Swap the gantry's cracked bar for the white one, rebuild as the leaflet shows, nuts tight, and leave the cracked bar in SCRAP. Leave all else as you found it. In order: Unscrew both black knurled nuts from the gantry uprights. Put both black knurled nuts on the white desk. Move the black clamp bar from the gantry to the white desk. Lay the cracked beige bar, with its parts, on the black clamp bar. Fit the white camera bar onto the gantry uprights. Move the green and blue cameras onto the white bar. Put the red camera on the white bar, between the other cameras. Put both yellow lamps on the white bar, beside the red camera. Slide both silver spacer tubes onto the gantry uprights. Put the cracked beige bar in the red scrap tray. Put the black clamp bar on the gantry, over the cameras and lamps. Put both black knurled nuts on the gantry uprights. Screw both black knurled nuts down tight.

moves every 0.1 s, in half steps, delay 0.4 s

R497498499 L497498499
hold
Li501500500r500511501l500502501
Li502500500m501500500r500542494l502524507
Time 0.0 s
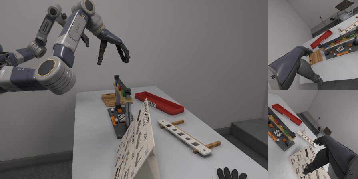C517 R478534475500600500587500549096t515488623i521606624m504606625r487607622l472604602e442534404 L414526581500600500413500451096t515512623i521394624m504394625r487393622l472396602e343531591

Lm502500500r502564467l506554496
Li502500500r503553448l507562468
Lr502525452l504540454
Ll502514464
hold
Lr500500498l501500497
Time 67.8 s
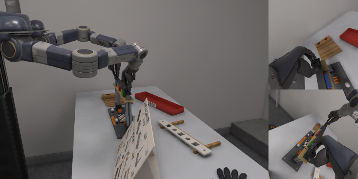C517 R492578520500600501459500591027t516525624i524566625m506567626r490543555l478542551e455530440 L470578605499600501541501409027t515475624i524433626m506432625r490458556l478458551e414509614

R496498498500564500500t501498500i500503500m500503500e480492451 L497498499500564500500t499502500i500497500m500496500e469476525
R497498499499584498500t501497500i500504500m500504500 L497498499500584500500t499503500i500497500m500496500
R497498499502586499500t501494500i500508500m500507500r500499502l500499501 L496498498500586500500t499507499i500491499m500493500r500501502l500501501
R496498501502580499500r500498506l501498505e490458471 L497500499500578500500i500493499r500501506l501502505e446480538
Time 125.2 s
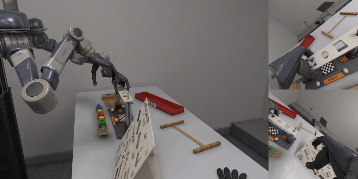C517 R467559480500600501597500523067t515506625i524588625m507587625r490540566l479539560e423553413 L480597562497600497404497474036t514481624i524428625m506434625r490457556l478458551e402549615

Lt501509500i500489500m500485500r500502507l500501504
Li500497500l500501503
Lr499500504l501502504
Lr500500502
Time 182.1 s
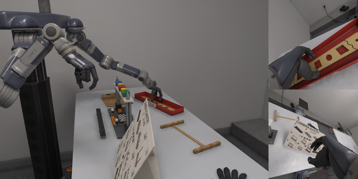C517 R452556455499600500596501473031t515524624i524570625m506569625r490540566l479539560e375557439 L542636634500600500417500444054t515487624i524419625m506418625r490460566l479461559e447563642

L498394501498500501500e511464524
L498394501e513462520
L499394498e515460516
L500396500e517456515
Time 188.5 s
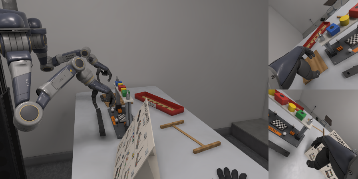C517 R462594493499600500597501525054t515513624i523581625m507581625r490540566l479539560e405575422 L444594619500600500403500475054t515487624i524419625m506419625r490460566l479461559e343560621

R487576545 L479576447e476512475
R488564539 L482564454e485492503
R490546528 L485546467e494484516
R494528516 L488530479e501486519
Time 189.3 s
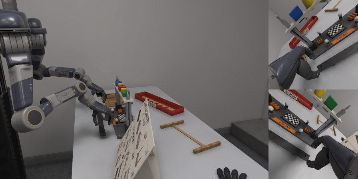C517 R457625511499600500597501523054t515513624i523581625m507581625r490540566l479539560e399582432 L436625598500600500403500476054t515487624i524419625m506419625r490460566l479461559e333571606

hold
hold
hold
R501498497 L498500501
hold
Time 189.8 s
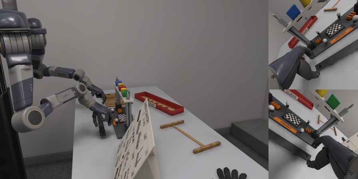C517 R456627512500600500597500524054t515513624i523581625m507581625r490540566l479539560e399583433 L435627596500600500403500476054t515487624i524419625m506419625r490460566l479461559e333570608

hold
R499500498
hold
R496510498499500498500t500506500i500495500m500495500 L499508498t500495500i500505500m500505500e502498503
R493528497 L498528497e506492513
R493542497i500495500m500495500 L498542497t500495500i500505500m500505500e509490518
R494546499t500504500i500495500m500495500 L498544497t500496500i500505500m500505500e514490517
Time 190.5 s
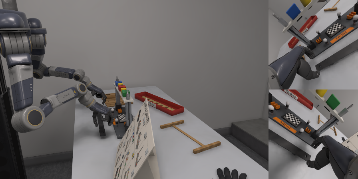C517 R457627511500600500597500524054t515513624i523581625m507581625r490540566l479539560e399583433 L435627597500600500403500476054t515487624i524419625m506419625r490460566l479461559e333570608

R494540499t500503500i500495500m500495500 L497536499502502499500t500496500i500505500m500505500e511494512
R497528499t500503500i500495500m500495500 L497526499i500505500m500505500e507500503
R497514499t500503500i500495500m500495500 L498514497t500497500i500505500m500505500
Rt500504500i500495500m500495500 L499504498t500496500i500505500m500505500
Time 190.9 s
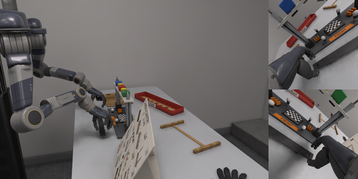C517 R456633511500600500597500524043t515518624i523576625m507576625r490540566l479539560e399582432 L435634596500600500403500476044t515483624i524424625m506424625r490460566l479461559e335568610

R499500498i500495500m500495500 Li500505500m500505500
Rt500504500i500495500m500495500 Lt500496500i500505500m500505500
Rt500504500i500495500m500495500 Lt500496500i500505500m500505500
Rt500499500i500499500m500497500 Lt500501500i500502500m500501500
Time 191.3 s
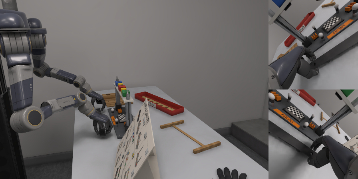C517 R455639511500600500597500524034t515521624i523570625m507570625r490540566l479539560e398582432 L435639596500600500403500477034t515479624i524430625m506430625r490460566l479461559e336568611

Rt500506499i500497499m499498499r500500499l500501499 Lt500494499i500502499m500502499
Rt501514497i499495498m499495497r500500497l500500498 Lt501486497i499504499m500504498r500500497l500500498
Rt501519495i499492498m499493497l501500497 Lt502481495i499507498m500507497
Rr500500497l501500497 Lr500500497l501500497
Rt501517496i499491498m500492497r500500497 Lt501483496i499510498m499510497r500500497
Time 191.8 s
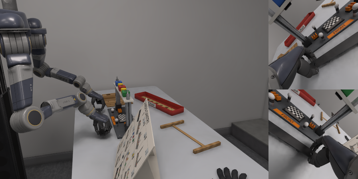C517 R456639511500600500597500524028t515522625i524565626m507565626r490540566l479539560e398582432 L435639596500600500403500477028t515478625i524435626m506435626r490460566l479461559e336568611

Rm500491497r500500497l500500497 Li499510497r500500497l501499498
Rr500500497 Ll500500498
Lr500500497l500500498
Rr500500497l500501498
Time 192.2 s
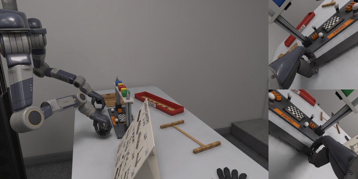C517 R456639511500600500597500524025t515525624i524566626m506565625r490540563l479539557e398583432 L435639596500600500403500477025t515474624i524434625m507434625r490460563l479461557e336568611

Li499508498m500508497r500499497l500499498
R499488498 L499488498
R499470498r499501498l500501499 L499468498
R499448498 L499448498r499499499l500499498
R502432499 L502434499
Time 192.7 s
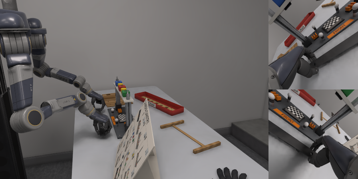C517 R456639511500600500597500523025t515525624i524565626m506565625r491540559l479539554e398583432 L435639596500600500403500477025t515476624i524436625m506436625r490460559l479460554e336568611

R507424500r500502499l500501499 L507424500
R517424503 L516422502r500499499
R523426506 L522424504
R529428507 L529426507
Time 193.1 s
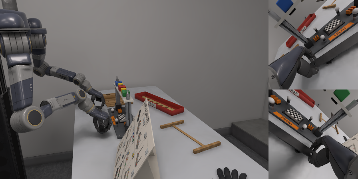C517 R456633511500600500597500523025t515525624i524565626m506565625r490541557l478541552e399582432 L435633596500600500403500477025t515475624i524436625m506436625r490459557l479459552e335566613

R532428505 L532428505500498500500
R532428505 L532428505e545476528
R535426506 L530428506
R535426506 L530428506
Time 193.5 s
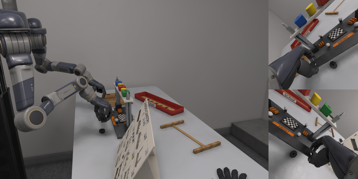C517 R459616512500600500597500524025t515525624i524565626m506565625r490542556l478542551e400584437 L439616597500600501403500477025t515475624i524435625m506436625r490458556l478459551e339562618

R533428507e578462509 L532428508
R533428507e575458508 L532426508
R532428505e568456512 L530426506
R532428505500498500500 L532428505
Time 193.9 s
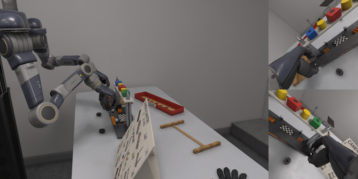C517 R466601514500600500597500524025t515525624i524565626m506565625r490542556l478542551e412581441 L446601599500600500403500476025t515475624i524436625m506435625r490458556l478459551e348556624

R533428507 L533428507500498500500
R536430507 L533430507e549454516
R544442509 L542442508e548458511
R554462512 L553462511e552470502
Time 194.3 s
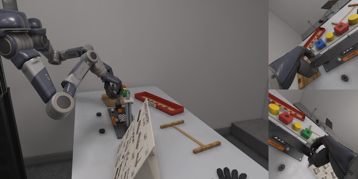C517 R474585516500600500597500524025t515525624i524565626m506565625r490542556l478542551e428572444 L453585601500600500403500476025t515475624i524436625m506435625r490458556l478459551e358549629

R554482512 L553482511e545482496
R542498508 L540498507e533492495
R524502503 L521502503
L504500499
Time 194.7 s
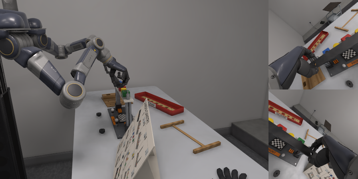C517 R483571518500600500597500525025t515525624i524565626m506565625r490542556l478542551e440562448 L461571603500600500403500475025t515475624i524436625m506435625r490458556l478459551e368540632

hold
Lt502482495r500499499
hold
hold
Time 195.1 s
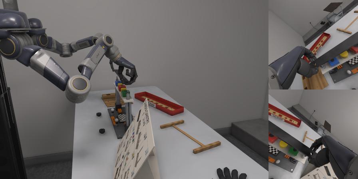C517 R492569521499600500597501525025t515525624i524565626m506565625r490542556l478542551e444558451 L471570605499600500403499475025t515475624i524436625m506435625r490458556l478459551e376538632

R499500498
L499498496
hold
hold
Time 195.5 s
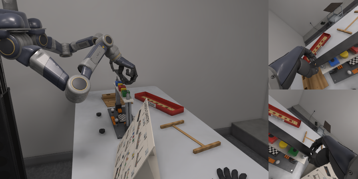C517 R492569521500600500597500525025t515525624i524565626m506565625r490542556l478542551e444558451 L470569605500600500403500475025t515475624i524435625m506435625r490457556l478459551e376538632

hold
R497514499 L499514498499500498500
R497528499 L499528498
R496536498t502518495m500492497 L498534497
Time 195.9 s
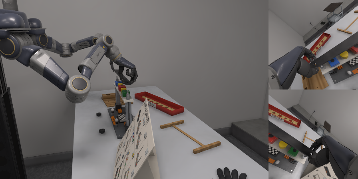C517 R492569521500600500597500525025t515525624i524565626m506565625r490542556l478542551e443558451 L471569605500600500403500475025t515475624i524435625m506435625r490457556l478459551e376538632

R496534498502498499500 L499534496
R496526498 L499526496
R499516498 L498516497
R499512498 L498510497
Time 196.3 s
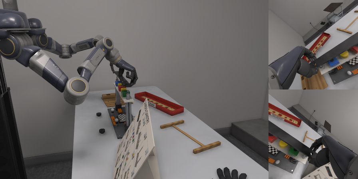C517 R492573521500600500597500525025t515525624i524565626m506565625r490542556l478542551e442560450 L471574605500600500403500475025t515475624i524435625m506435625r490457556l478459551e375540631

R497508499 L499508498
R497504499 L499504498
hold
hold
